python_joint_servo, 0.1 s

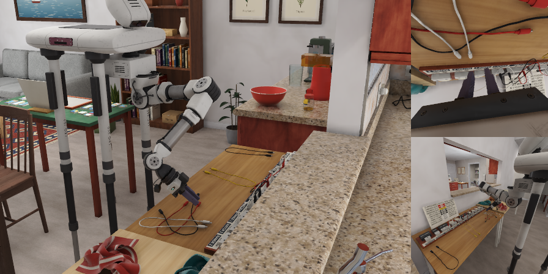R joints 6 105 126 115 -62 -89 31, 639 -274 809, 66 27 -70, -38 93 0, 24. Torso joints 637. Base. Camera 1321 -1523 1564, -43 84 -33, 89 45 -1
arm.servo_j([0.110, 1.830, 2.198, 2.010, -1.075, -1.558, 0.541])
arm.gripper.move(0.024)
torso.move(0.637)
base.move(0.000, 0.000, 0.000)

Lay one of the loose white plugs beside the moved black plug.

arm.servo_j([0.095, 1.802, 2.245, 2.030, -0.916, -1.465, 0.623])
